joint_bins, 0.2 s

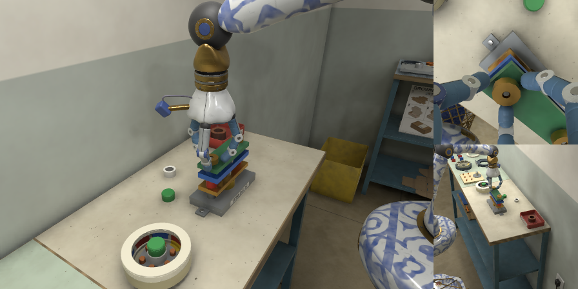R joints -28 27 -12 85 5 68 90, 531 167 121, 1 -1 -100, 27 -96 1, 38, tips 0 -27 146, 23 13 146, -23 14 146. Torso joints 466. Base. Camera 252 610 431, 46 -75 -47, -86 -52 0

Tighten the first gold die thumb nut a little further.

128 126 128 125 128 133 128 69 128 128 128 128 128 128 128 128 128 128 128 128 128
